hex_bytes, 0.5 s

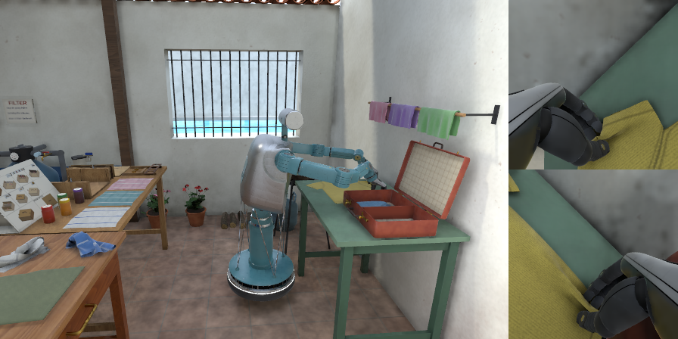R 757 666 1719, 1 100 0, 100 -1 7, 14, tips 15 32 124, 21 61 126, 4 61 125. L 829 666 2017, 1 100 0, -100 1 -7, 11, tips 15 -33 124, 21 -61 125, 4 -58 125. Base. Camera 682, 0 27 96, 100 0 0

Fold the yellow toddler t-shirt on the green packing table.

8007D37FF800800800FFF80185480380078E7FF80079E8017F8832801800800800FF28017B07FF7FF865802800860802800800800
